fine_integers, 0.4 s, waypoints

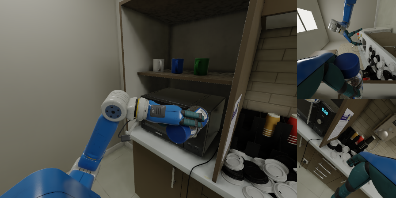R 427 -86 263, 0 0 -100, 100 0 0, 96, tips 15 -12 123, 21 106 124, 4 106 125. L 455 211 352, 84 -22 -50, 0 92 -39, 71, tips 17 -1 125, 21 -87 126, 5 -86 125. Base. Head 42 17. Camera 123 70 542, 70 64 -30, 68 -74 0
42685,-8641,26317,22199,22210,-78,9600,1501,-1201,12308,2122,10563,12425,403,10632,12533,45519,21123,35248,-2313,21167,-4367,7092,1668,-94,12549,2148,-8736,12557,468,-8636,12537,0,0,0,7410,3019

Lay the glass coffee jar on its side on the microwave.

42615,-9366,26286,22222,22238,0,9600,1500,-1198,12309,2123,10560,12426,403,10630,12534,45433,20333,35549,-2263,21120,-4300,5550,1475,-4497,12049,2049,-5439,12057,450,-7071,12225,2299,5146,22,7404,3021
